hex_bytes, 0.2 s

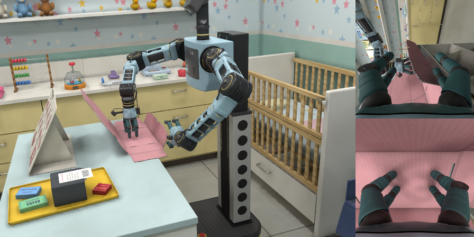R -271 644 1711, 0 100 0, -32 0 95, 66, tips 19 -43 131, 19 39 131, -19 40 131, -19 -41 131. L -63 596 1555, -32 16 93, 5 99 -16, 81, tips 18 49 131, 19 -49 131, -19 -49 131, -19 49 131. Base. Camera 1481, -2 32 95, 100 5 0

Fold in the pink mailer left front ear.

80080080080080080050B8007ED8008008117FF8008137FD8007F17FE80080080080080080045A800800800800800800800800800800800800800800800
